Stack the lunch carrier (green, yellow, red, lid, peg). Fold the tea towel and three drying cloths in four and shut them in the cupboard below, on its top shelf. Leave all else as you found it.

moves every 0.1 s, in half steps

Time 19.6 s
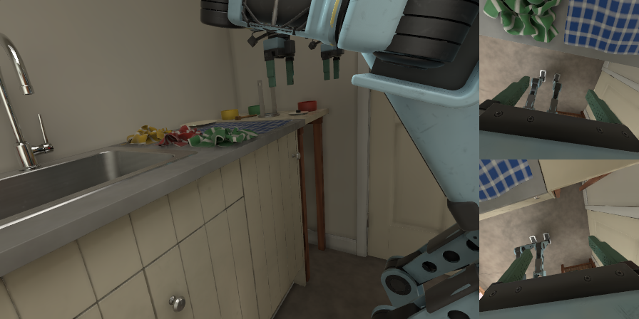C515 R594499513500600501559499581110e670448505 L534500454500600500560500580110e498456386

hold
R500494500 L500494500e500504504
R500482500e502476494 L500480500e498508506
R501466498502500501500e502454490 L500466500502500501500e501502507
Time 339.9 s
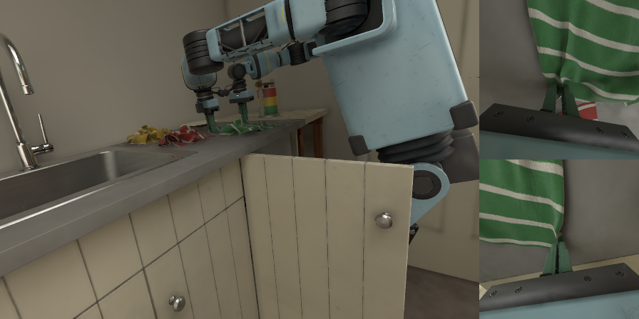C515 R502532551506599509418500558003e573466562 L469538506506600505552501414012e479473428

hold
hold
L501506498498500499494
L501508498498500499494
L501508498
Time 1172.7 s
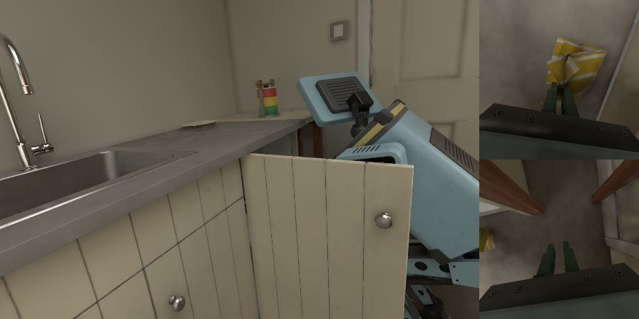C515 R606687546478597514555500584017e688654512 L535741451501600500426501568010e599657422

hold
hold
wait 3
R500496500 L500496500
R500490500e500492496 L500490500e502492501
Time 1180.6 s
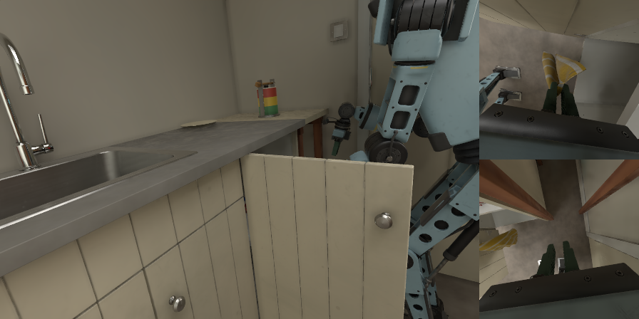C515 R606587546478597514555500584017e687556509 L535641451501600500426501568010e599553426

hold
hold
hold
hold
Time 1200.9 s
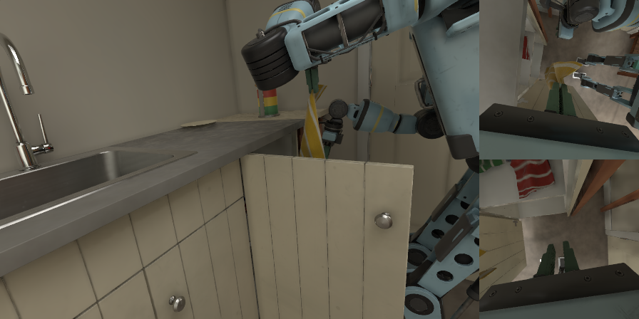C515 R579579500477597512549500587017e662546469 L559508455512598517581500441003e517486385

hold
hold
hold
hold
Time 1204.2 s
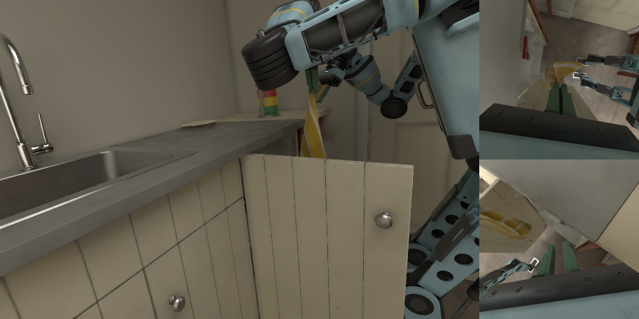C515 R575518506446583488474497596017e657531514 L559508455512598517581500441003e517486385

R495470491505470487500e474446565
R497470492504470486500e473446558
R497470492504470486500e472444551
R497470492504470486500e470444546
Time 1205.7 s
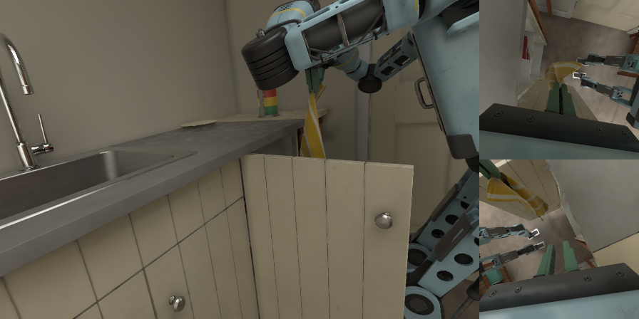C515 R574505503472593475434500575017e644504536 L559508455512598517581500441003e517486384

L500498500500502500500
L497498501499506502500e494482499
L494496504498514504500e489464500
L491492505498522504500e489456500
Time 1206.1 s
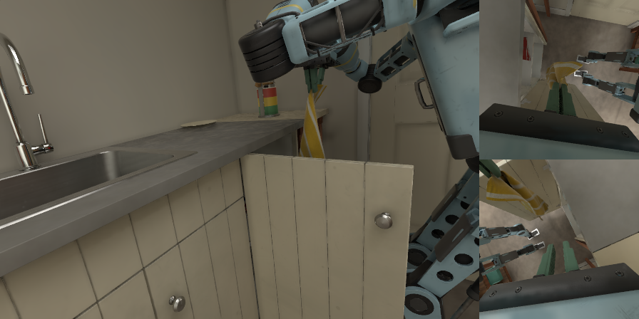C515 R574505503472593475434500575017e644504536 L558508455512598515576501435003e516482384

L491490507498528504500e492456503
L489490506496530505500e497466507
L489490506495530507500e499478513
L489488506498530506500e500472511
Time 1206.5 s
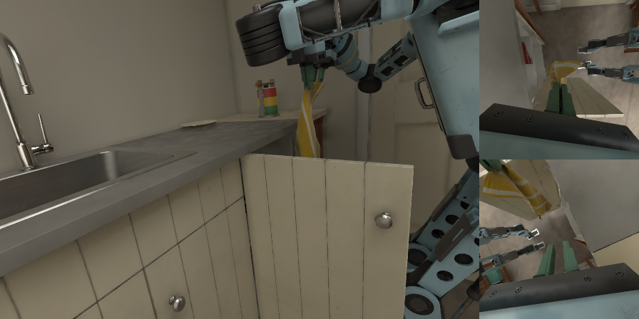C515 R574505503472593475434500575017e644504536 L556506457511599510559501419003e515475386

L489490506498532506500e497464507
L486488507497530507500e501466509
L489492506495530507500e503478512
L488488508498530506500e502472510
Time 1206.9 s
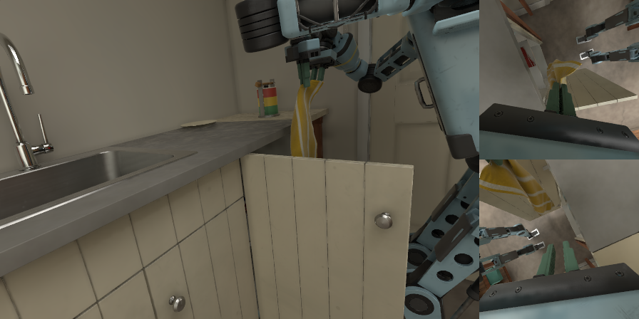C515 R574504503472593475434500575017e644504536 L553503458508600505539502408003e515468388

L488490508498532506500e501464509
L488490508497532507500e502470510
L489490506497530507500
L489490506498530506500
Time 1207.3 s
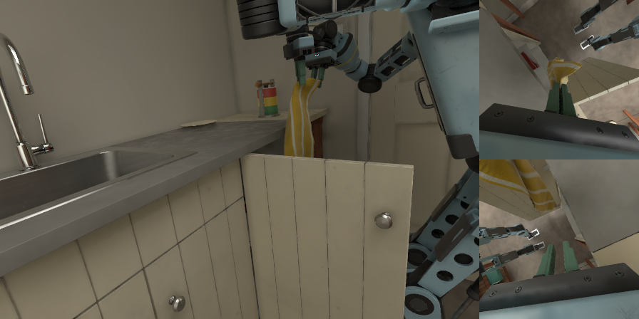C515 R574504503472593475434500575017e644504536 L550501460504600502516501401003e515462390

L488492508499528508500
L488490508501528509500e502474505
L491490507502528510500e502462501
L491492507504528510500e501470498
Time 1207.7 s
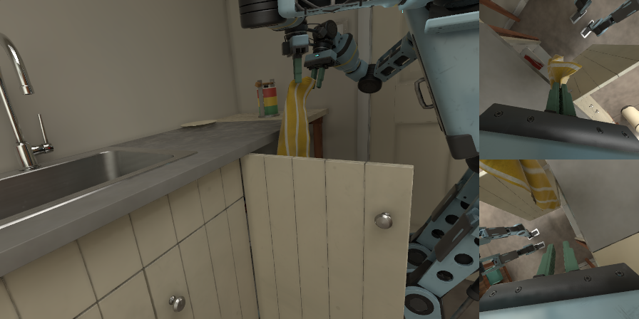C515 R574505503472593475434500575017e644504536 L548499461498600502494502400003e516457391

L491492507504528510500
L488492508502528510500
R500500500 L488490508502528512500
L490492509502526512500
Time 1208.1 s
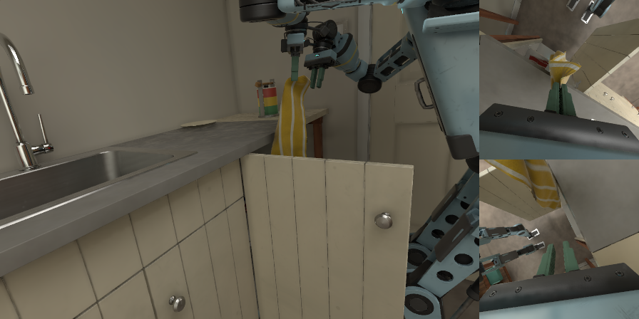C515 R574505503472593475434500575017e644504536 L545497463490599505473502404003e516455392

L492492509504526510500
L490492509504528510500
L488492508502528510500
L491492507502528510500
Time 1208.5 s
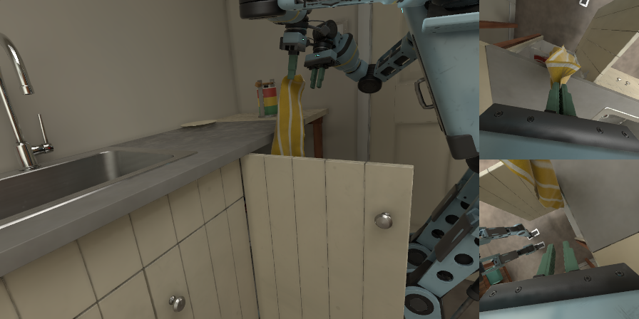C515 R574505503472593475434500575017e644504536 L543496465485598510453502412003e516453391

L492492508502526510500
L492492508502522510500
L496496505502514505500
L497498503501508503500
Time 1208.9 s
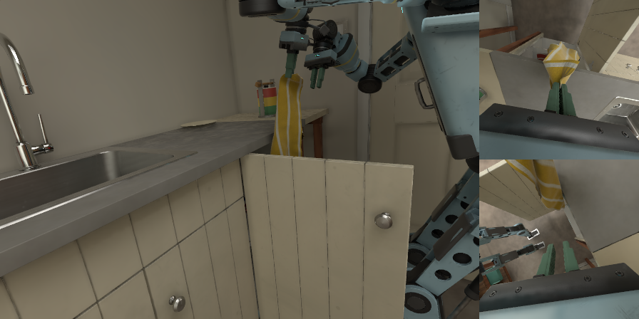C515 R574505503472593475434500575017e644504536 L542495466481597514441500419003e516453391

hold
hold
hold
B501500500
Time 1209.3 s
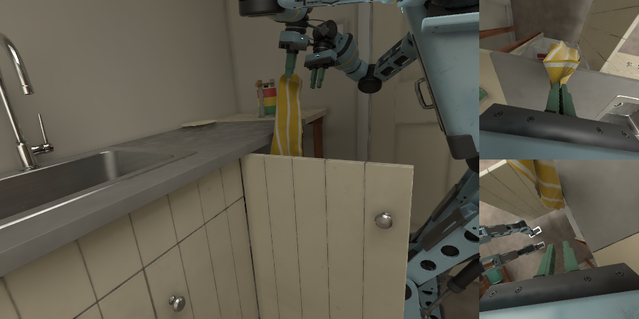C515 R574505503472593475434500575017e644504536 L542494466481597514440500420003e516452391

B508500500
B520499500
B534499500
B546500500
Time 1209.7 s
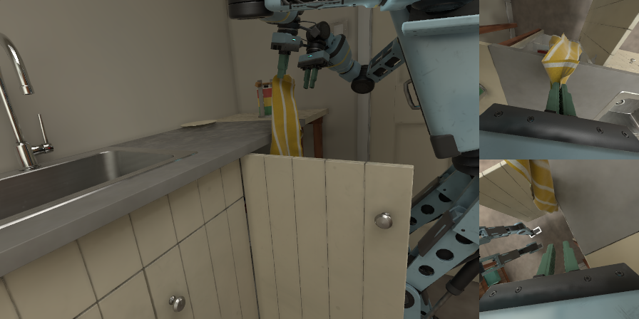C515 R566504509472593475434499575017e638504541 L534494472480597515440500420003e510452395

B555500500
B559500501
B559499501
B555499500
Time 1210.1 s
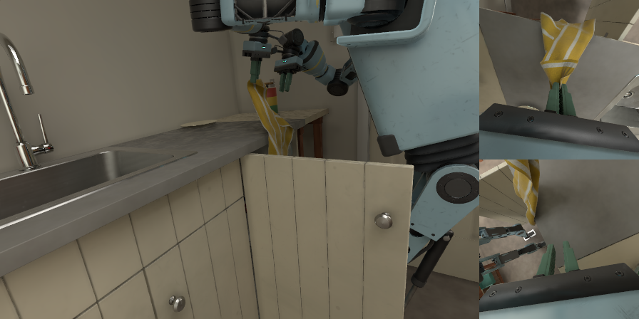C515 R544505523472593475434500575017e617504555 L512495487481597514441500420003e489452409

B547500500
B536500500
B523500500
B509500500
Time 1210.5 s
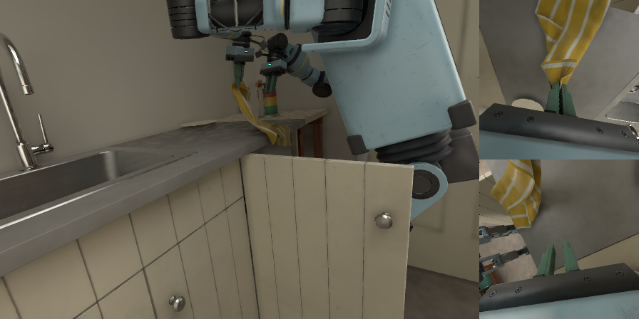C515 R531505532472593475434500575017e603504564 L499495495481597514441500420003e475453419

hold
hold
hold
hold
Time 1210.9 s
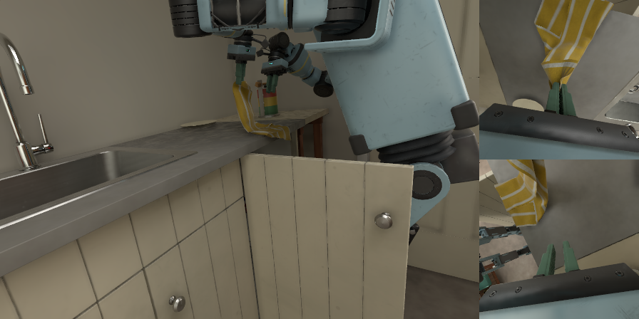C515 R533505531472593475434500575017e603504564 L501494494481597514441500420003e475452419

hold
hold
hold
hold
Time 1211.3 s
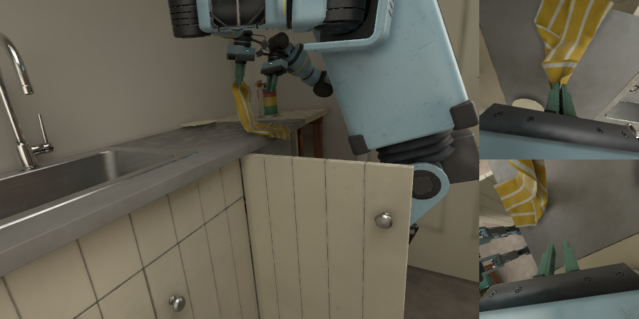C515 R532505531472593475434500575017e603504564 L501494494481597514441500420003e475452419

hold
hold
L497502503
L493508506501500503500
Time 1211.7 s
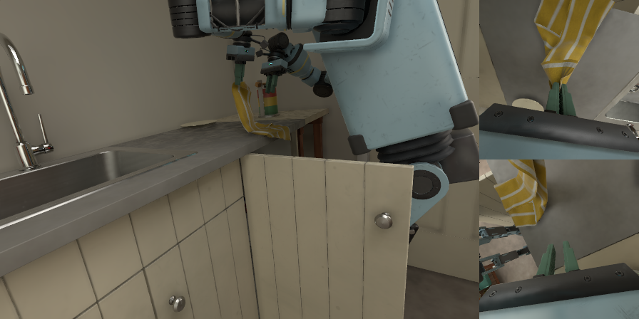C515 R532505531472593475434500575017e603504564 L500495495480597514441500419003e475453419

L483518514503500503500
L475526522505500504500
L469532528504500506500
L465536531505500509500
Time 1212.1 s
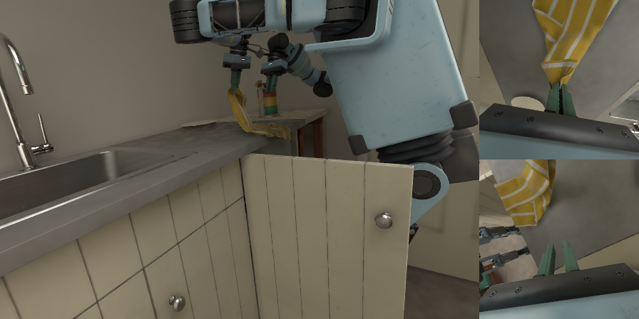C515 R532505531472593475434500575017e603504564 L494501500477596517441500420003e475456420

L463536530507500509500
L463538530506500507500
L463536530506500507500
L462536532506500507500
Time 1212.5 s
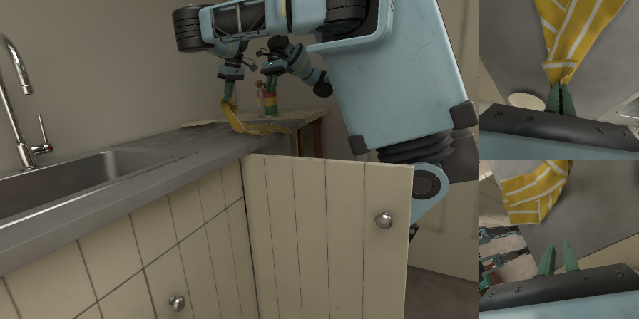C515 R532505531472593475434500575017e603504564 L486509506471593521441500420003e476460422

L464536533506502507500
L462534532504502506500
L461534529504500506500
L461534531505500504500
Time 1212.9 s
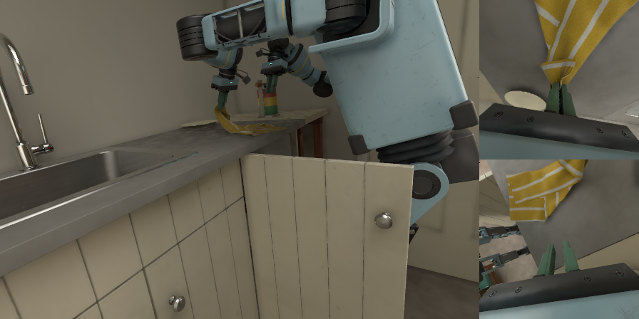C515 R532505531472593475434500575017e603504564 L478517513468592524440500420003e477465424

L462532532505500504500
L461534531504500506500
L461534531504500506500e511512520
L462532532505500504500
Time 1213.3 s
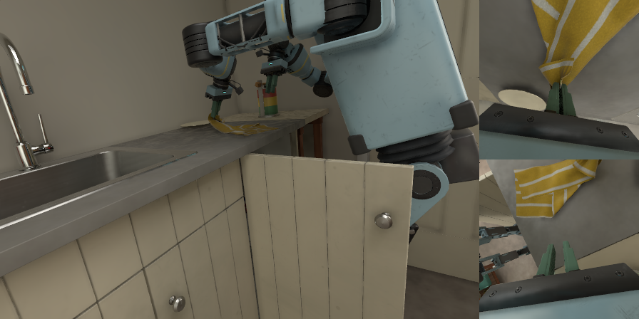C515 R532505531472593475434500575017e603504564 L469524520464590526440500420003e479468428

L464528528503500503500
L470528524503500503500
L480518517
L489510511501500503500
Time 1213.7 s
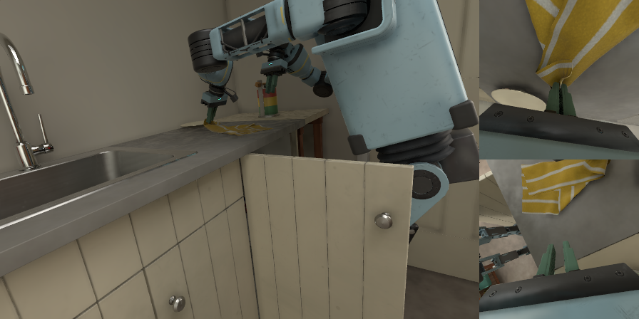C515 R532505531472593475434500575017e603504564 L464529525463589528440500420003e481472432

L494502504
hold
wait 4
L500500500
L500502500500500500506
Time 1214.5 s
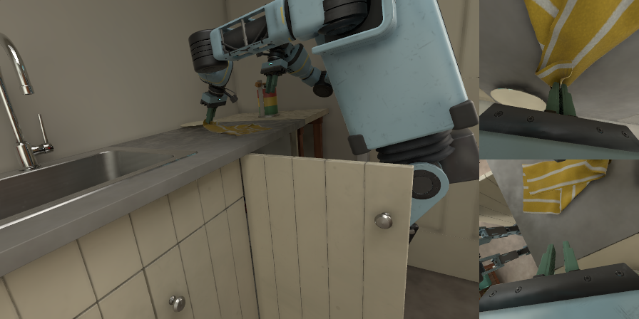C515 R532505531472593475434500575017e603504564 L463530525462588528440500420003e482472433

L499506502
L497508503500500500510
L497510503
L497510501500500500510
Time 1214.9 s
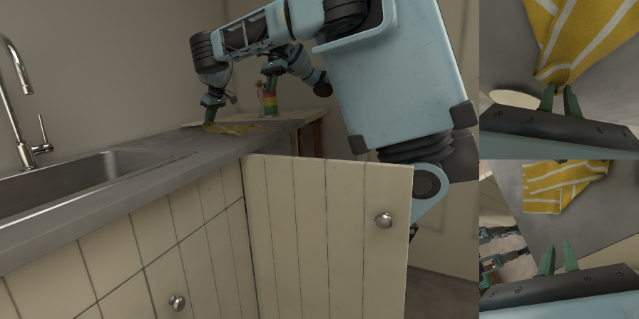C515 R532505531472593475434500575017e603504564 L463531525462588528440500420019e482473433

L499508502499498497500
L498500499498496495500
L499486497495492491500
L499472493491486485500
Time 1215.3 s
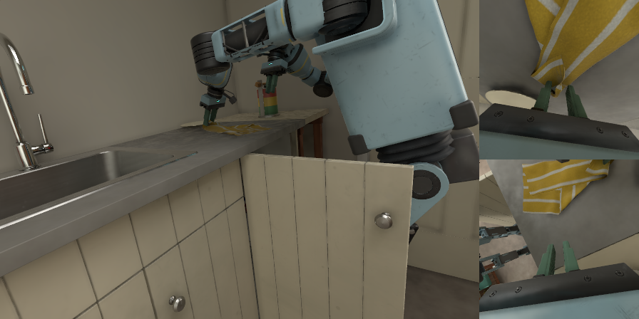C515 R532505531472593475434500575017e603504564 L462531525465590525443500418029e483473435

L501460492491482481500
L502456490489480480500
L504458486487480479500
L506462485490480478500
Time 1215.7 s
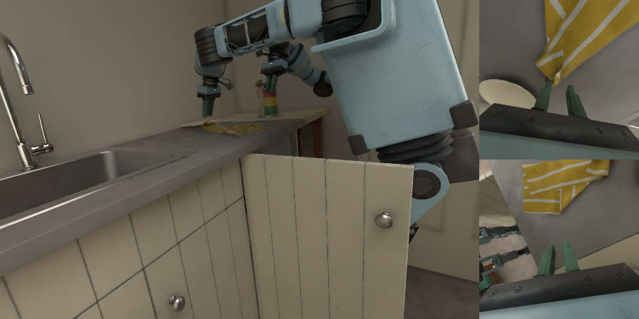C515 R532505531472593475434500575017e603504564 L463522523476596513456501410029e486468439

L510472481493478480500
L517484477495476481500
L521492472495474481500
L523496471497474481500
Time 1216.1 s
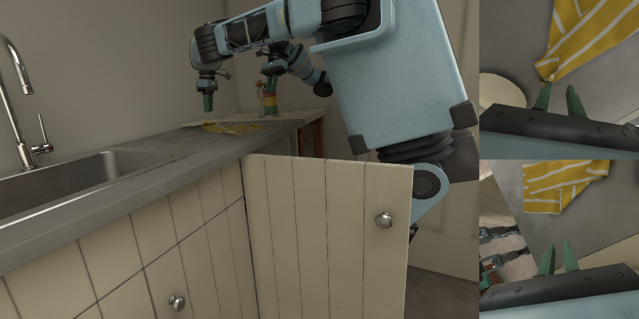C515 R532505531472593475434500575017e603504564 L466518518489599505473502404029e485466439

L523498471497474481500
L521498470497474481500e483500478
L523498471497474481500
L523496471497474481500
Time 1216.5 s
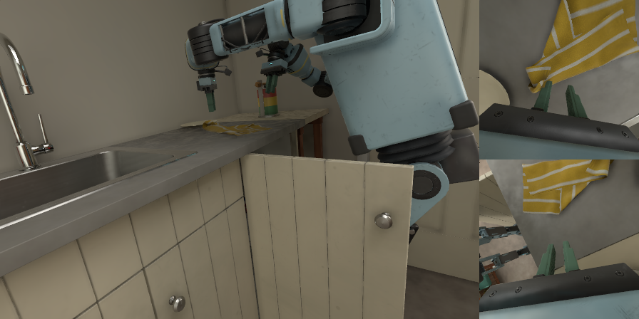C515 R532505531472593475434500575017e603504564 L471517511502600503493503400029e482467434

L523496473499474482500
L523496473499474482500
L525498472499474482500
L527500472499474482500
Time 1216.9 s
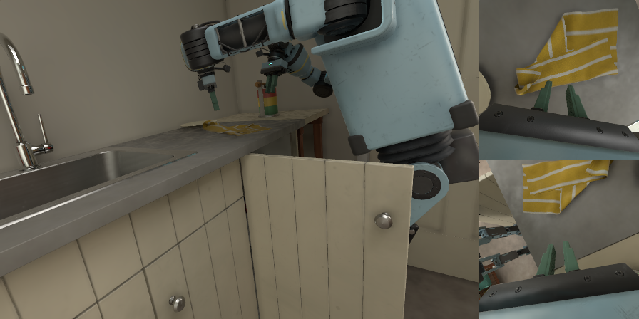C515 R532505531472593475434500575017e603504564 L476516505515599504513502401029e478470427

L529504473501472483500
L532508477502472486500
L534514476503472488500
L534514476505472489500
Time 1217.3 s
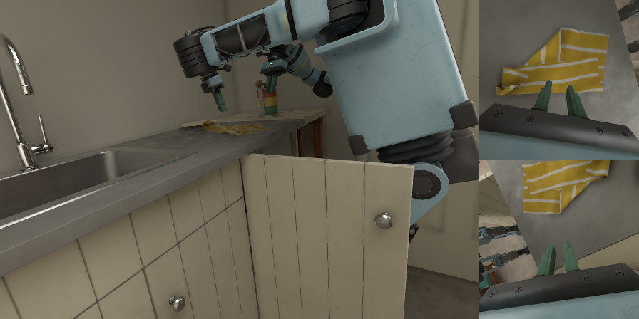C515 R532505531472593475434500575017e603504564 L482517501524597508532501405029e475475418

L534514476505470489500
L534514476505470489500e491520450
L532514477505474489500
L528512481504478491500
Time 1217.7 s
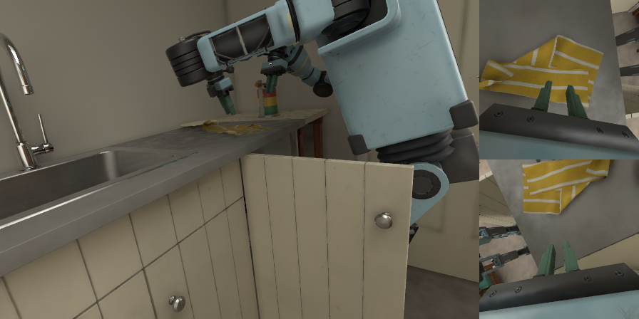C515 R532504531472593475434500575017e603504564 L491521495528594519554501416029e473480408

L519510486502484494500
L509504493502490496500
hold
hold
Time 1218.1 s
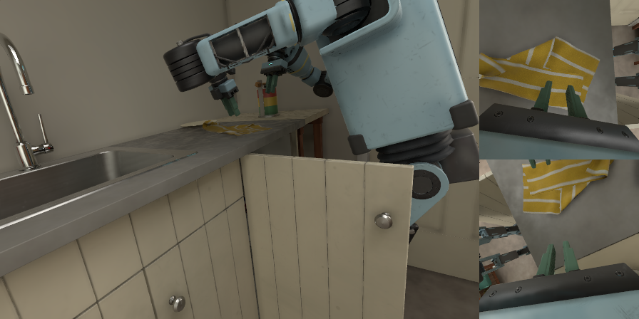C515 R532505531472593475434500575017e603504564 L494522493530593523561500421029e473482404

hold
hold
R495500496
R490502487e494492504
R484504480499498502500e492486508
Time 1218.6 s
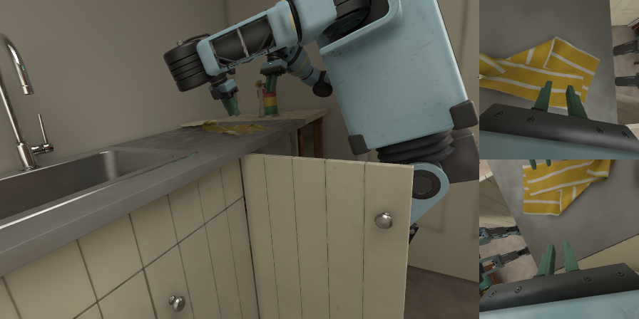C515 R531505530472593475434500575017e602503564 L493522493530593523561500421029e473482404

R479506474501496503500e488482508
R475508467e484476506
R471510461499498502500e483470508
R472514460499498502500e485468511
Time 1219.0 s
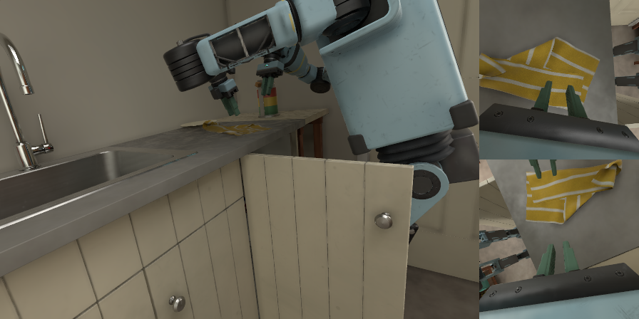C515 R526506523471592475432499573017e599498566 L493522493530593523561500421029e473482404

R474520459499498502500e485466511
R476522459e485464511
R479526463e485462509
R484530467e487462510
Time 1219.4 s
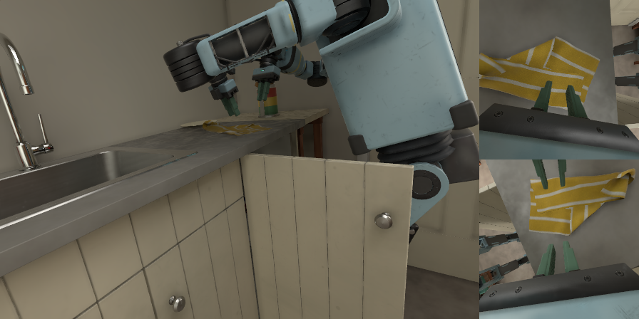C515 R521512514471592475431498573017e595490568 L493522493530593523561500421029e473482404

R488532473500500500500e490460509
R492534479499502497500e491464507
R493530486499504497500e493464506
R498530490e495470507
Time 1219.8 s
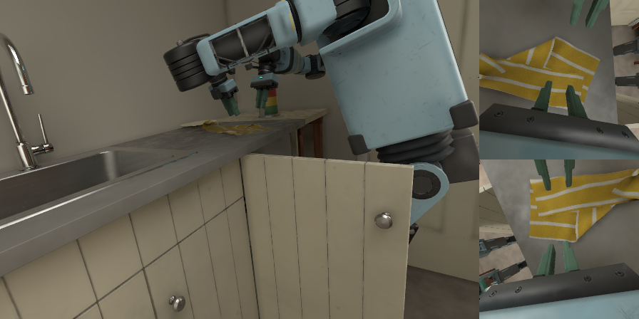C515 R518519509472593475432499574017e593482570 L493522493530593523561500421029e473482404

R498524495500504500500e498476506
R499520497e498482504
R500510500500502500500e499484502
R502508501e499492502
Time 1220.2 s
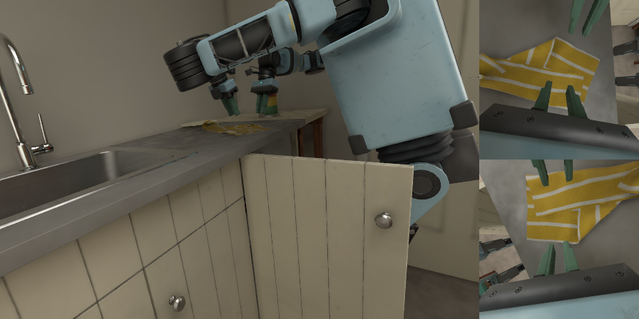C515 R518523508472593475434500575017e593478571 L493522493530593523561500421029e473482404

hold
hold
hold
hold
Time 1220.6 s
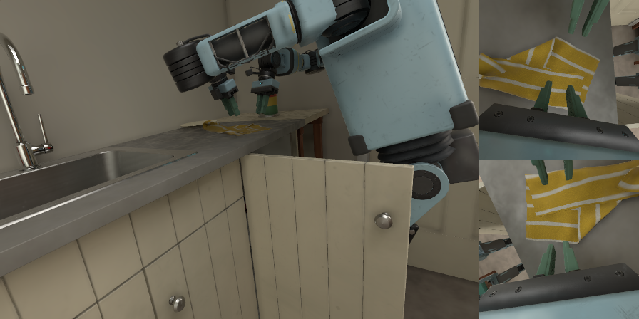C515 R518523508471593475434500575017e593477571 L493522493530593523561500421029e473482404

R499504497 L503504499
R497506492 L506510501
R494514484 L514520502
R492520479501500498500 L521528502
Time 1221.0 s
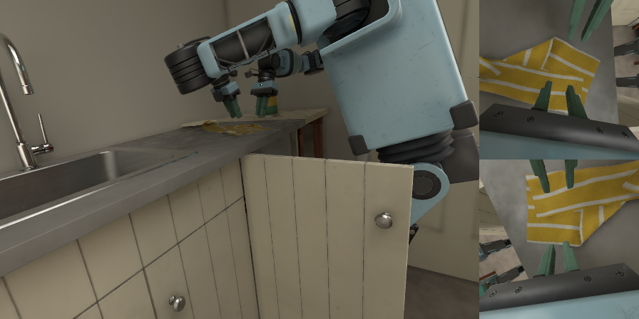C515 R517526506472593475434500575017e591478570 L496525493530593523561500421029e473484404

R490524478 L523532503
R488526477 L523534503
R492528483 L519534502
R496528490 L512528503
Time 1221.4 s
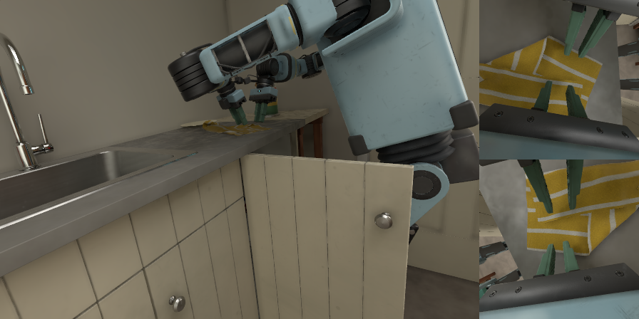C515 R515531502472593476434500575017e587482568 L500532493530593523561500421029e474488404

R498524495 L506524502
R497520497 L502520501
R499514497 L500514500
R500508500
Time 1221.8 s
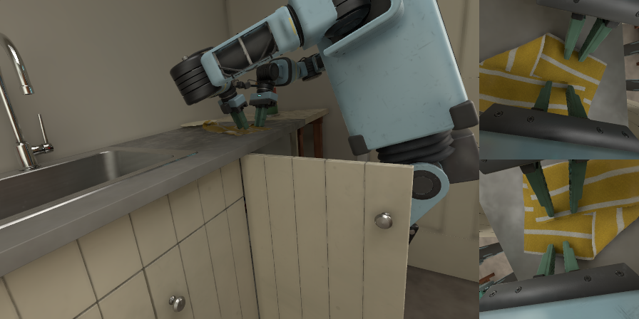C515 R515535501472593476434500575017e587484567 L501536494530593523561500421029e475490405

R500504500 L500502500
hold
hold
L499502502
hold
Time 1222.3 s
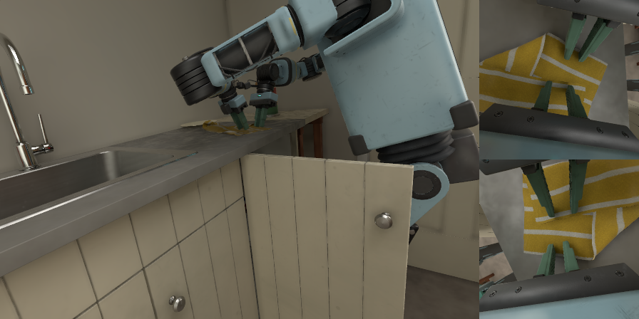C515 R515535501472593476434500575017e587485567 L501536494530593523561500421029e475490405

L500502500
L500504500
hold
L500504500
